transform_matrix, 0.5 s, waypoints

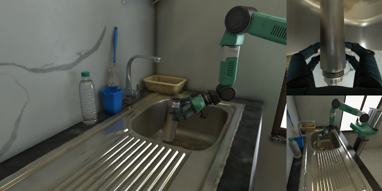R 640 -40 795, 81 41 -42, -47 88 -4, 58, tips 19 -40 146, 18 33 146, -18 31 146, -18 -38 146. Camera 306 794 1191, 48 -81 -33, -86 -51 0
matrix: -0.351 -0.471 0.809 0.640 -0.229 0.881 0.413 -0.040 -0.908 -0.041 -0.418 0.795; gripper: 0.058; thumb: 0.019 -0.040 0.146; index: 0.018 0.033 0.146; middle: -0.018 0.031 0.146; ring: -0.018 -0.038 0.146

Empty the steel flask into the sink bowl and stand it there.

matrix: -0.351 -0.469 0.811 0.640 -0.228 0.882 0.412 -0.040 -0.908 -0.040 -0.416 0.783; gripper: 0.043; thumb: 0.018 -0.008 0.138; index: 0.018 -0.014 0.125; middle: -0.018 -0.015 0.125; ring: -0.018 0.015 0.124
